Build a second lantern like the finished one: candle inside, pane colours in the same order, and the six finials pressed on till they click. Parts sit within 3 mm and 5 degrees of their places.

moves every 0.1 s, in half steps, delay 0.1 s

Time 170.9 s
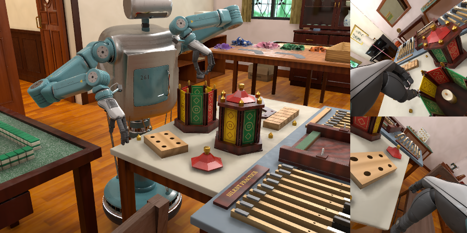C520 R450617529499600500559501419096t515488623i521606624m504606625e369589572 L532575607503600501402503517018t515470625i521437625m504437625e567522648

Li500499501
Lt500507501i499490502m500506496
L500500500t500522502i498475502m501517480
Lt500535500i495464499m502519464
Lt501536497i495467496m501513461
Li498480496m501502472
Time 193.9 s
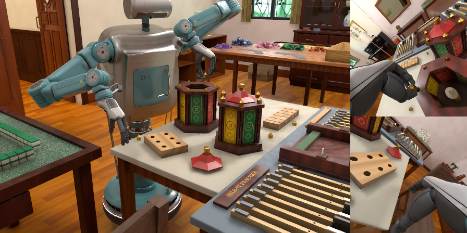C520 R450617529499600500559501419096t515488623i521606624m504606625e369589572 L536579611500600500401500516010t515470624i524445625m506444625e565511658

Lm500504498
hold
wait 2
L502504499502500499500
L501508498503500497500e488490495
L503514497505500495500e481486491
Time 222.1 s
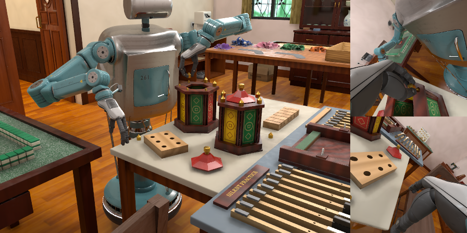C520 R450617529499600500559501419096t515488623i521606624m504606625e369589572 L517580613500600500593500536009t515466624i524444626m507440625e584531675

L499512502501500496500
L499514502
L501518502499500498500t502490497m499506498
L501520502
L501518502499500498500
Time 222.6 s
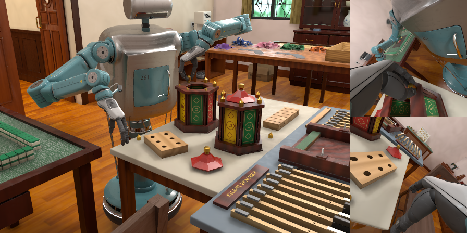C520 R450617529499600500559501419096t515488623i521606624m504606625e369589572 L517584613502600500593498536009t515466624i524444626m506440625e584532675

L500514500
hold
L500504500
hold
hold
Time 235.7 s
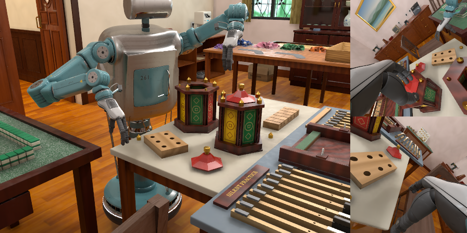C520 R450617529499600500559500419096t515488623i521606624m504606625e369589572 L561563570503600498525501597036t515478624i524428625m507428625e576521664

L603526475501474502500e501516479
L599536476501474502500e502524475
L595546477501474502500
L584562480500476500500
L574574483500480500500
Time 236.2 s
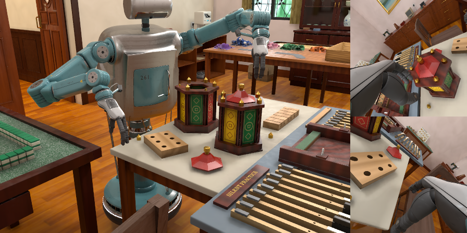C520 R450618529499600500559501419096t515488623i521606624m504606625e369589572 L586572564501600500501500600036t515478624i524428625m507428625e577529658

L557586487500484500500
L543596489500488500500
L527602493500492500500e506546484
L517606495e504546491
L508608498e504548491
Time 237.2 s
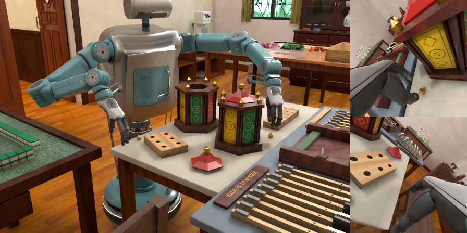C520 R450617529499600500559501419096t515488623i521606624m504606625e369588572 L599620561500600500490500599036t515478624i524428625m507428625e578554651

L500516500
hold
hold
L498510499t500498500i500501500m500501500
L498522499t500494500i500505500m500505500
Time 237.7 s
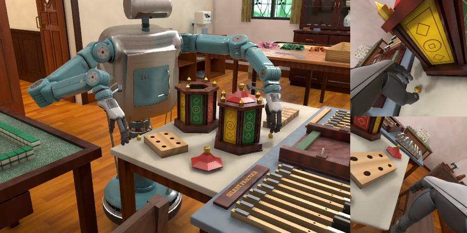C520 R450617529499600500559501419096t515488623i521606624m504606625e369588572 L599623561500600500490500599036t515478624i524428625m507428625e578556650

L498530499
L498530501t500495500i500505500m500505500
L500524500t500495500i500505500m500505500
L502514499t500496500i500505500m500505500
L500506500t500496500i500506500m500505500
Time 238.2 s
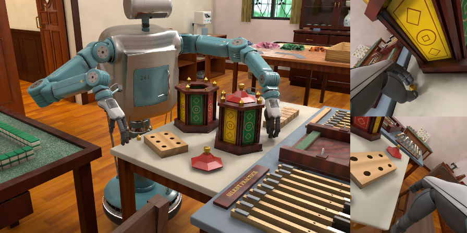C520 R450617529499600500559501419096t515488623i521606624m504606625e369588572 L599630561500600500490500599021t515471625i524435626m507435625e577560649

Lt500496500i500506500m500505500
Lt500496500i500506500m500505500
Lt500495500i500506500m500505500
Lt499500500i500506500m500499500
Lt500497499i499502499m500501499
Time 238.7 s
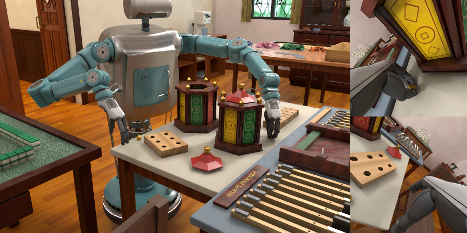C520 R450617529499600500559501419096t515488623i521606624m504606625e369588572 L599630561500600500490500599012t516468625i524443626m507440626e577560649

Lt500493497i499502498m500503498
Lt501490497i499502498m500505498
hold
L499496502500498500500
L497486503e503480505
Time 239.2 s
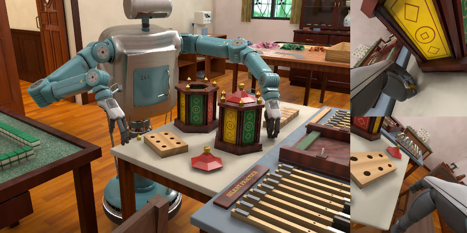C520 R450617529499600500559501419096t515488623i521606624m504606625e369588572 L599631561500600500490500599010t515466624i524443625m507440625e578559650

L490470509e509464512
L482450517500498500500e515444525
L472434528500496500500
L460422537500494500500e520430553
L451418544501494502500t501491498i499504499m499506498e519438563
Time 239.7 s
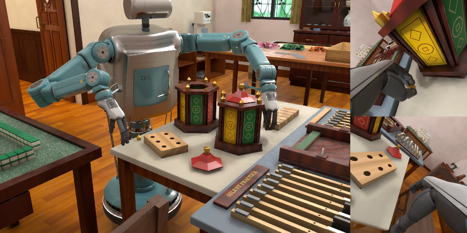C520 R450617529500600500559501419096t515488623i521606624m504606625e369588572 L594619565500600500487500599010t515466624i524443625m507440625e581545658

L446416547501492502500t501490497e512436563
L440420549501492502500i499505499e510448561
L434424548502492499500t501490497e506460554
L431424543500492500500e500458546
L425426536501492502500m500506497e492454531
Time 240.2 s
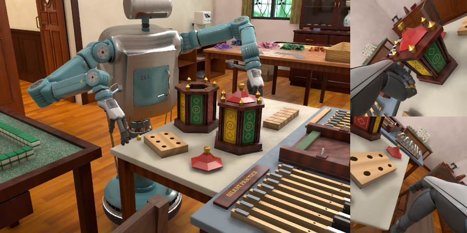C520 R450617529500600500559500419096t515488623i521606624m504606625e369588572 L579598577501600500480500598009t516466624i524444625m506440625e583532673

L418430528502490501500e484448519
L414436518502490501500e477448500
L407442508500490500500
L402452499500490500500
L402464490502490501500
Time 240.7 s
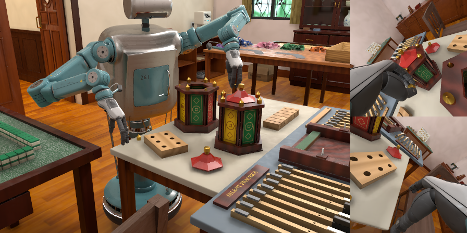C520 R450617529499600500559500419096t515488623i521606624m504606625e369588572 L557581583501600499472501596009t516466624i524444625m506440625e577519672

L405476486502490501500e454458450
L417490484500492500500e456466451
L435504488500494500500t499490497m500506498e464480458
L456512491e477492469
L476514494501498502500
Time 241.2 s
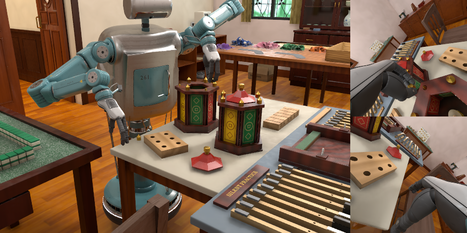C520 R449617529499600500559501419096t515488623i521606624m504606625e369589572 L536578580501600500465500594009t516466624i524444625m506440625e568512661

L489508497t499493498i499502499m500505498
L496504499
Lt500493498
hold
hold
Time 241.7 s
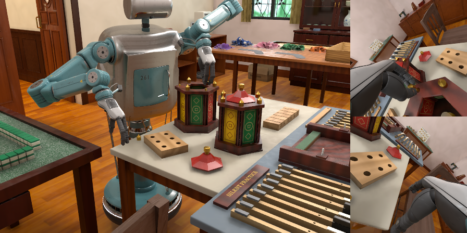C520 R450617529499600500559501419096t515488623i521606624m504606625e369589572 L533579579500600500464500593010t515466624i524444625m507440625e567512659

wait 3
L500504500501500498500
L498508501503500495500
L496514499503500495500
L496516499503500495500
L498520499503500495500
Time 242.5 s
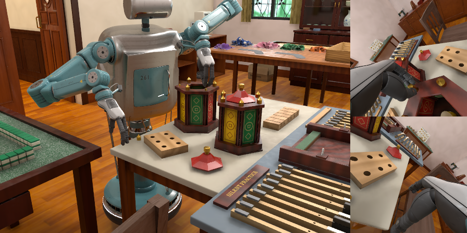C520 R450617529499600500559501419096t515488623i521606624m504606625e369589572 L533582579503600502464499593010t515466624i524444625m507440625e566512657

L498520499
L500518500
L500512500
L500506500
Lt500492498
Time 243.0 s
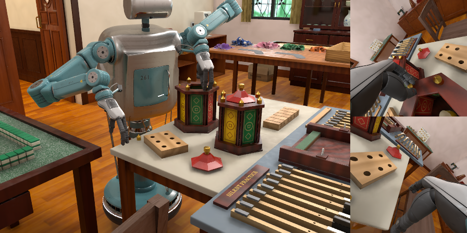C520 R449617529499600500559500419096t515488623i521606624m504606625e369589572 L533585579504600503464499593009t515466624i524444625m507440625e565513655

Lt501490497i500503499m499506498
Lt501489497
hold
Lt500495499i499502500m500503499
L500500500t500501500i499500500m501500500
Lt500502500i500499500m501499500
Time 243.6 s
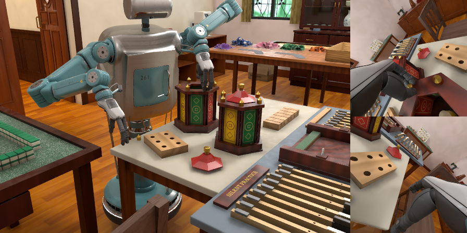C520 R450617529499600500559501419096t515488623i521606624m504606625e369589572 L533585579504600503464499593010t515467624i524444625m506440625e565513655

Lt500502500i500498500m500498500
Lt500502500i500497500m500498500
Lt500503500i500497500m500497500
Lt500508500i500488500m500491500
Li500485500
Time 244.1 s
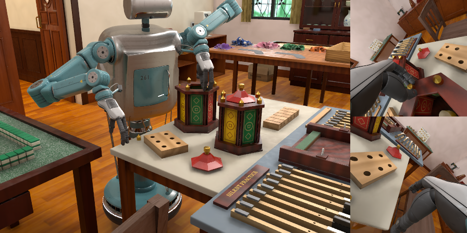C520 R450617529499600500559501419096t515488623i521606624m504606625e369589572 L533585579504600503464499593016t515470625i524441625m507437625e565513655

Li500485499m500494500
Li500494500
Li500501500
Ri501500500m501500500
Ri502500500m502500500
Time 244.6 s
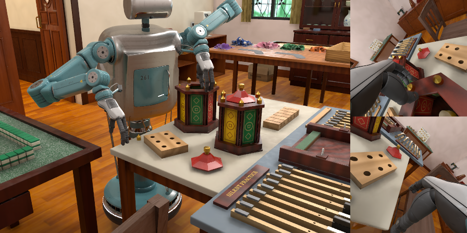C520 R450617529499600500559501419096t515488623i521606624m504606625e369589572 L533585579504600503464499593033t515477624i524428625m507429625e565513655

hold
Ri502500500
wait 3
R501500504500496500500t500502501i500494501m500497500 L502492499
R504500507500492500500t500508501i500489501m500492500 L503480503
R507498513500484500500t500512501i500486501m500488500 L511462510
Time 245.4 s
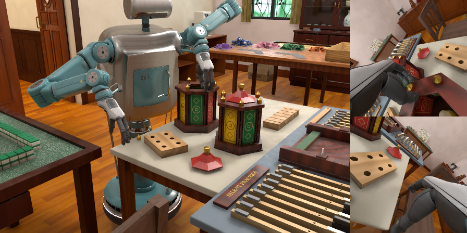C520 R450617530499600500560501420096t515489623i524602625m506605625e368588572 L533584579504600503464499593032t515477624i524429625m507429625e566512656

R509498518500476500500t500513501i500488500m500488500 L519450518e506480538
R512498524499468498500t500510501i500489500m500488500 L537444532e517482556
R513500526499464498500t500505499i500489500m501488500 L553446544501500502500e529492573
R515498527500462500500t500502498i500489500m501488500 L569456558e540506589
R516500529500462500500t500507499i500489500m500488500 L577470567e542518597
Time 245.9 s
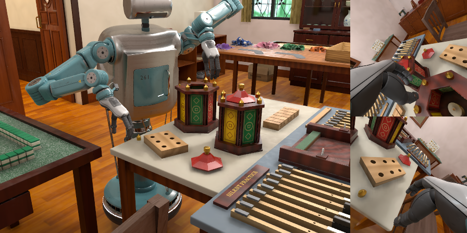C520 R453617535500600500578500438066t515504625i524583626m506586625e366586572 L542571586504600502464499593032t515477624i524429625m507429625e572510672

R516498529500462500500t500510500i500495500m500488500 L582480569499500502500e549540599
R514500529500462500500t500511500i500495500m500495500 L585486573e549558599
R515500527500462500500t500511500i500497500m500495500 L588490574
R515500527502462499500t500504499i500496499m500497499 L588492574500500500500
R515498527502462499500t501520496i499488497m499487496 L585492573e521568588
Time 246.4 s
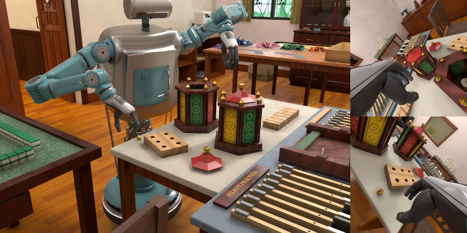C520 R457617543500600499595500468042t515517625i524573626m507574625e367585571 L564567605502600501464499593032t515477624i524429625m507429625e582524698

R516500529500462500500t500502500i500499500m500499500 L585492573501500502500e514568583
R516502529500462500500t500510499i500497500m500496500 L587494572501500502500e503560576
R516504529500462500500t499495501i501506501m500506502 L582492569e496550565
R513504528500462500500t500497501 L572492562500500500500e493542553
R515506527500462500500m500504501 L559494551
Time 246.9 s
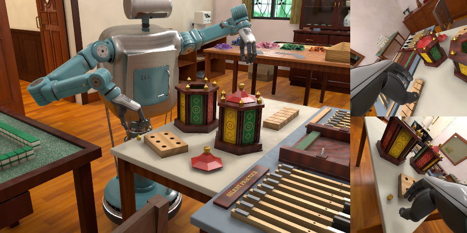C520 R461617551501600500600500506032t515524624i524571625m506571625e371587568 L587565625501600500465500594032t515477624i524429625m507429625e583539717

R513510528502464501500 L542498534501500502500
R513514526502466499500t500499500 L526498520
R511520520500472500500 L511500510500500500500
R508524514500478500500 L503500503
R504520509500488500500
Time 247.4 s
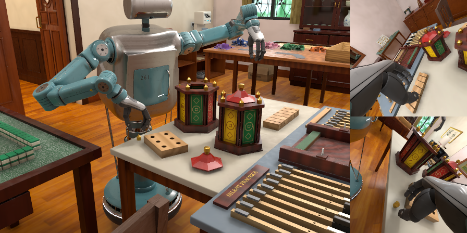C520 R464622557500600500594500533036t515521624i524572625m506572625e377592567 L594564631500600500465500594032t515477624i524429625m507429625e582542721

R503514505500494500500
hold
hold
hold
R498510501t500505500i500496500m500495500
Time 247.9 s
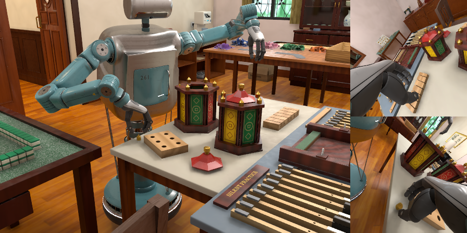C520 R465623557500600500593500536036t515521624i524572625m506572625e378593567 L594564631500600500465500594032t515477624i524429625m507429625e582542721

R498522501
R500530500m500495500
R500530500t500504500i500496500m500495500
R501524502t500504500m500495500
R501514502i500496500m500495500
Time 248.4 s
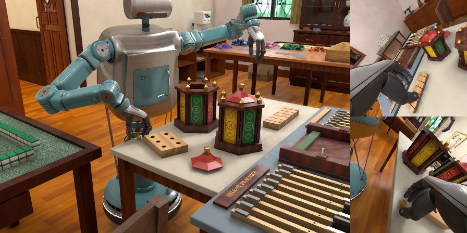C520 R464630558500600500593500536023t515528624i524566625m506565626e377595569 L594564630500600500465500594032t515477624i524429625m507429625e582542721

R500506500t500504500i500496500m500494499
Rt500504500i500496500m500495500
Ri500496500m500495500
Rt500504500i500496500m500495500
Rt500499500i500496500m500501499
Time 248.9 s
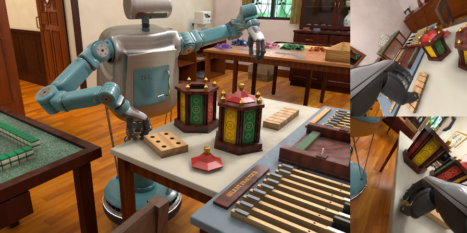C520 R464631558500600500593500536013t516532625i524561625m506559626e377595569 L594564630500600500465500594032t515477624i524429625m507429625e582542721

Ri500496500m500501499
Ri499496500
Rt500504499i499500500m500498500
Rt500508498i499499499m500497499
R502496501i500500499
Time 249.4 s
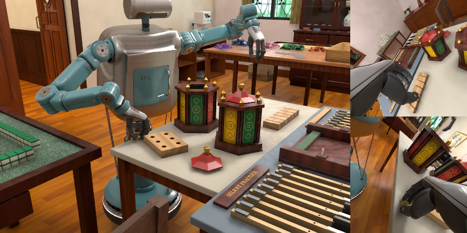C520 R464631558500600500593500536012t515531624i524559625m506559625e377595569 L594564630500600500465500594032t515477624i524429625m507429625e582542721

R503486503t500506499
R508468508t500506499i500498499m500497499
R516448512t500507498i499497499m500496498
R525430523
R533418531
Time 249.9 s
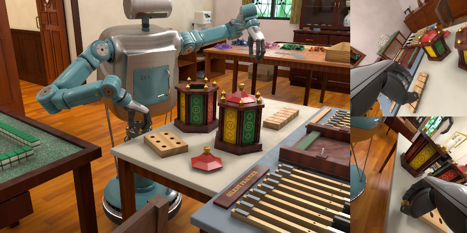C520 R468620560500600500593500536011t515533624i524559625m507559625e380594565 L594564630500600500465500594032t515477624i524429625m507429625e582542721

R539412537
R544410542
R550412547
R552414548
R555418552
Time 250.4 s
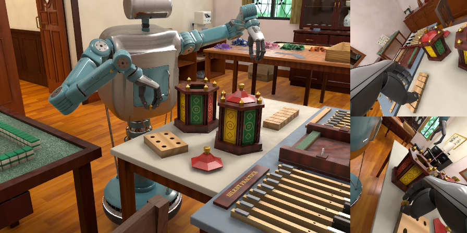C520 R479598571500600500593500536011t515533624i524559625m507559625e400590555 L594564630500600500465500594032t515477624i524429625m507429625e582542721

R557424553
R560430557
R565436559
R566448563
R566462561
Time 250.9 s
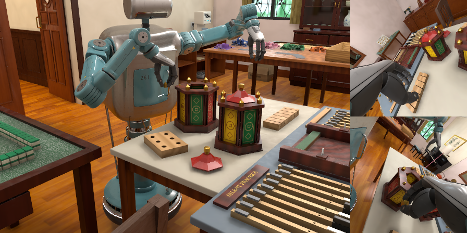C520 R495580587500600500593500536011t515533624i524559625m507559625e429580550 L594564630500600500465500594032t515477624i524429625m507429625e582542721

R557480553e580482514
R544498542
R530508529
R519510516
R508508508
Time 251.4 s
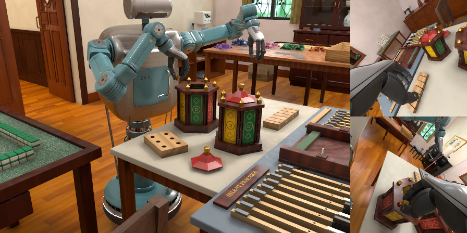C520 R506579596500600500593500536011t515533624i524559625m507559625e442578553 L594564630500600500465500594032t515477624i524429625m507429625e582542721

hold
hold
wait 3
R500502500
hold
hold
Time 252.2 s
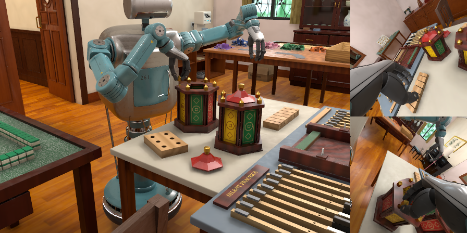C520 R506580597500600500593500536011t515533624i524559625m507559625e442579553 L594564630500600500465500594032t515477624i524429625m507429625e582542721

hold
R502502499
R502506499
R502512501
R501516502
R500520500
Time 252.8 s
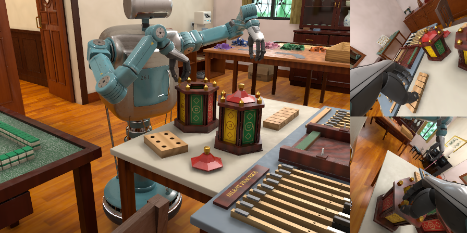C520 R507582597500600500593500536011t515533624i524559625m507559625e442580553 L594564630500600500465500594032t515477624i524429625m507429625e582542721

R500520500
R500518500
R500512500
hold
Rm499496499
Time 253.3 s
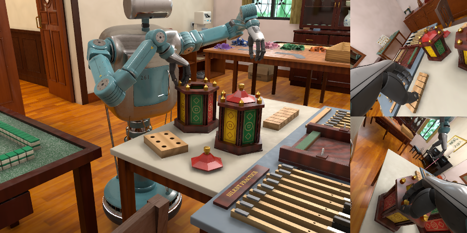C520 R507585597500600500593500536010t515533624i524559625m506558624e440582554 L594564630500600500465500594032t515477624i524429625m507429625e582542721

Rt501507498i500497499
Rt501508498i500496499m500495498
R500502500t501509498m500495498
Rt500504499i499498500m500498499
R500500500t499500500i499500500m499500500
Rt500499500i500501500m500501500
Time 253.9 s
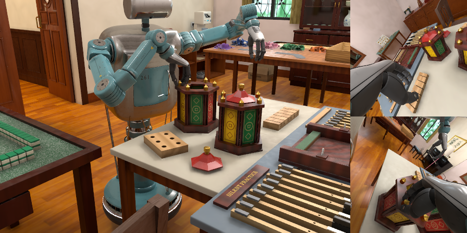C520 R507585597500600500593500536010t515533624i524559625m506558625e440582554 L594564631500600500465500594032t515477624i524429625m507429625e582542721

Rt500498500i500502500m500502500
R500500500t500498500i500503500m500503500
Rt500497500i500504500m500503500
Rt500492500i500509500m500510500
Rt500493500
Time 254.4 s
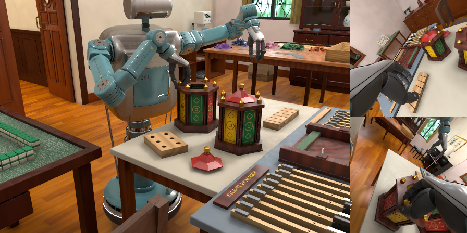C520 R507585597500600500593500536019t515529624i524564625m506563625e440582554 L594564630500600500465500594032t515477624i524429625m507429625e582542721

hold
Ri500503500
R500498500t500504500i500498500m501498500
R500490500t500506500i500496500m501496500
R502478499t500505500
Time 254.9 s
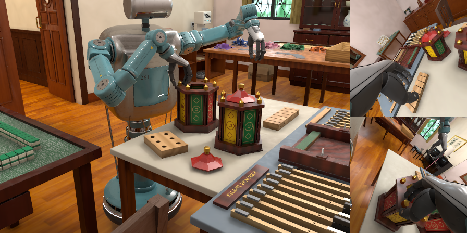C520 R507585597500600500593500536026t515527624i524568625m506568625e440582553 L594564630500600500465500594032t515477624i524429625m507429625e582542721

R508460500t500504500i500496500m500496500
R518444499t500503500i500496500m500496500
R537434499t500503500i500496500
R555438496t500503500i500496500m500496500e542430501
R577456494t500503500i500496500m500496500e536426503
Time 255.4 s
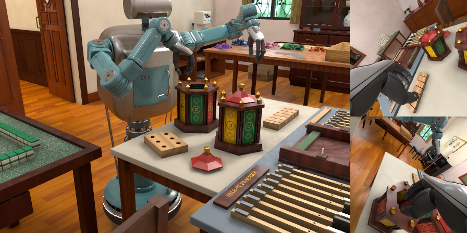C520 R514571597500600500593500536015t515532624i524562625m507562625e449570553 L594564630500600500465500594032t515477624i524429625m507429625e582542721

R593480492t500503500i500496500e538438511
R599508493t500503500i500496500m500496500e545470521
R597530493t500504500i500497500
R583540495t501510497i499495498m499495498
R565542495t499501500i500499500m500499500 L500498500
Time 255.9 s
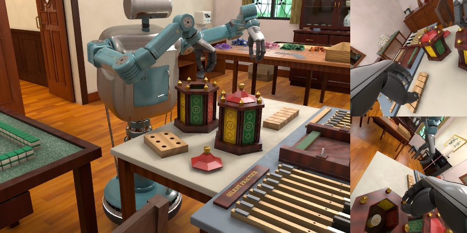C520 R538573595499600500593500536004t516538624i524556625m506557624e461562559 L594564630500600500465500594032t515477624i524429625m507429625e582542721

R541534498t500508497i499496499m500496499
R522524498t502519492i498490497m499491496
R510510499t500501500i500499500m500499500
Rt501509497i499495498m500496498
Rt500492503i501503501m501504502
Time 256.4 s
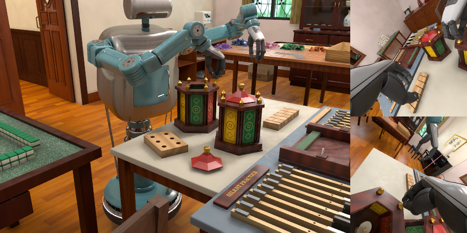C520 R544578594500600500593500536000t516544622i523553624m506553623e463564561 L594564630500600500465500594032t515477624i524429625m507429625e582542720

hold
hold
Rt500497501i497501500m498501501
Ri497500500
hold
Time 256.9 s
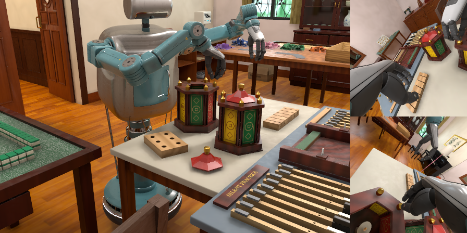C520 R544578594500600500593500536003t515538624i522556625m505556625e463564561 L594564630500600500465500594032t515477624i524429625m507429625e582542721

Rm499500500
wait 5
R500504500
R500508500
R500512500
R500514500
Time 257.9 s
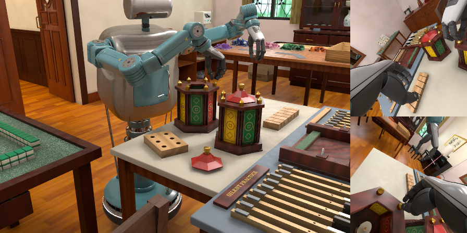C520 R544579595500600500593500536003t516538624i521556625m504556625e463565561 L594564630500600500465500594032t515477624i524429625m507429625e582542721

R500512500
R500510500
R500512500
R502514499
R501518498
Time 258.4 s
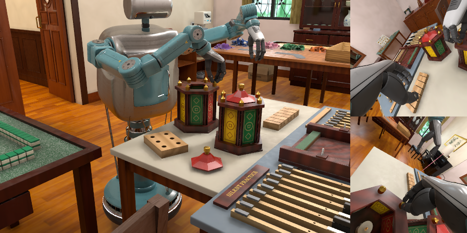C520 R544582595501600500593499536003t516538624i521556625m504556625e463567561 L594564630500600500465500594032t515477624i524429625m507429625e582542721

R499524498
R499528498t499502500m500498500
R501530496t499503500m500497500
R501530496t500505499i500498500
Rt500508499m501496500
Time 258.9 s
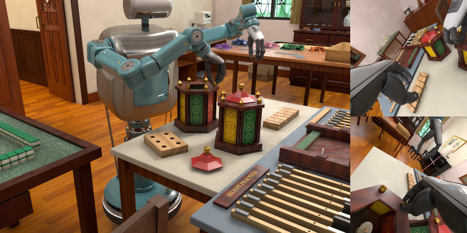C520 R544583595502600500593498536006t515535625i521556625m504556626e462568561 L593564631500600500465500594032t515477624i524429625m507429625e582542721

hold
hold
hold
R501520496t498500500i499500500m499500500
R499510496
R500494500
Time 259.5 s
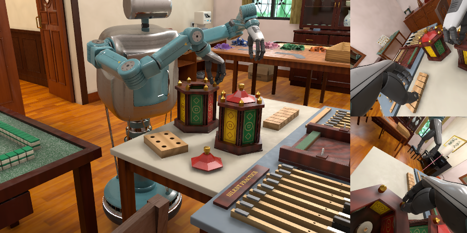C520 R544583594501600500593499536006t514535626i521557626m504557627e462568561 L593564631500600500465500594032t515477624i524429625m507429625e582542721

R497476505t499500500m501500500
R490466523t499500500i501499500
R478466543
R471482561
R466498569
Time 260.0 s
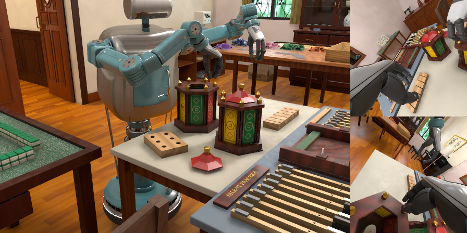C520 R540576602501600500593499536006t513535626i522556626m505557627e464564562 L594564631500600500465500594032t515477624i524429625m507429625e582542721

R472508557t500499500
R479508539
R491506519
hold
hold
